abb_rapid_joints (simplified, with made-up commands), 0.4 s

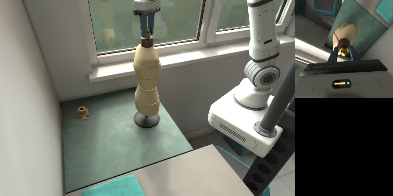R joints -49 16 75 0 89 -146, 398 392 468, 0 0 -100, -26 97 0, 36. Torso joints 497. Base. Camera -158 886 721, 59 -53 -61, -66 -75 0
MoveAbsJ [-49.2,16.0,75.3,0.1,88.7,-145.9], v10, fine, tool0;
g_MoveTo 36.5;
Set_torso [497.4];
Set_base [0.0,0.0,0.0];

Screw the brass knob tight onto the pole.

MoveAbsJ [-49.2,16.0,75.3,0.1,88.7,-146.0], v10, fine, tool0;
g_MoveTo 0.5;
Set_base [-0.2,0.0,0.0];
